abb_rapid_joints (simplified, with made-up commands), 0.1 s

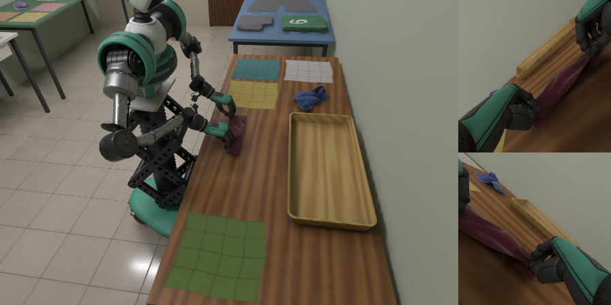R joints 13 60 -62 133 -22 -60 80, 359 -129 821, 31 5 -95, 94 14 31, 0, tips 16 52 119, 24 60 125, 4 57 124, -13 54 122, -27 56 109. L joints 13 49 -68 132 -28 -69 77, 333 80 813, 30 -4 -95, -95 12 -30, 0, tips 16 -53 119, 24 -56 125, 4 -51 122, -13 -51 122, -28 -53 109. Torso joints 295. Base. Camera 566 -1150 1680, -14 74 -66, 99 16 -3
T_ROB_R: MoveAbsJ [12.5,59.7,-61.9,133.5,-22.3,-59.7,79.6], v10, fine, tool0;
T_ROB_R: g_MoveTo 0.0;
T_ROB_R: Set_thumb [16.0,51.6,119.5];
T_ROB_R: Set_index [23.8,59.9,125.3];
T_ROB_R: Set_middle [4.1,57.1,123.9];
T_ROB_R: Set_ring [-12.5,53.8,121.7];
T_ROB_R: Set_little [-27.3,56.3,109.4];
T_ROB_L: MoveAbsJ [12.8,49.3,-68.4,132.2,-28.3,-69.4,77.5], v10, fine, tool0;
T_ROB_L: g_MoveTo 0.0;
T_ROB_L: Set_thumb [16.1,-53.3,118.8];
T_ROB_L: Set_index [23.5,-56.0,124.9];
T_ROB_L: Set_middle [4.1,-51.2,122.3];
T_ROB_L: Set_ring [-12.5,-51.4,121.7];
T_ROB_L: Set_little [-28.0,-53.4,109.4];
Set_torso [294.6];
Set_base [0.0,0.0,0.0];

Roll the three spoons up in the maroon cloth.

T_ROB_R: MoveAbsJ [13.1,59.6,-61.8,133.4,-20.3,-60.0,78.6], v30, fine, tool0;
T_ROB_R: Set_thumb [18.9,70.7,108.5];
T_ROB_R: Set_index [20.0,41.2,117.6];
T_ROB_R: Set_middle [4.1,51.7,121.7];
T_ROB_R: Set_little [-27.4,56.7,109.4];
T_ROB_L: MoveAbsJ [13.6,48.9,-67.8,132.0,-24.3,-70.0,75.7], v40, fine, tool0;
T_ROB_L: Set_thumb [19.1,-71.1,108.2];
T_ROB_L: Set_index [20.0,-38.6,117.0];
T_ROB_L: Set_middle [4.5,-47.4,120.4];
T_ROB_L: Set_little [-27.9,-53.3,109.5];
